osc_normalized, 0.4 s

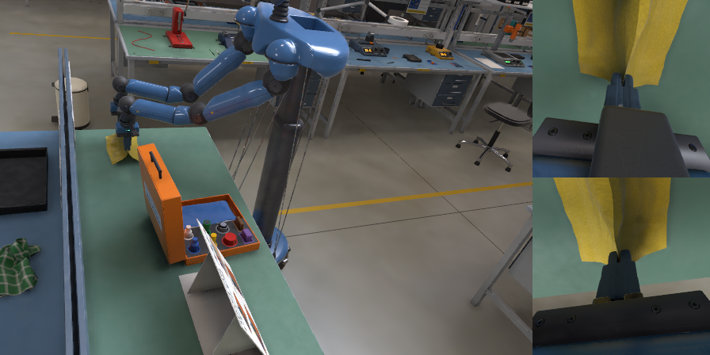R 632 -278 877, 0 0 -100, 100 7 0, 3. L 619 -82 879, 1 -5 -100, -100 -7 0, 3. Base. Camera 749 1655 1978, -37 -74 -56, -93 32 18

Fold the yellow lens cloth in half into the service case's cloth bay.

[0.003, -0.001, 0.231, 0.000, 0.000, 0.000, 0.97, 0.001, -0.001, 0.232, 0.000, 0.000, 0.000, 1.00, 0.000, 0.000, 0.000]
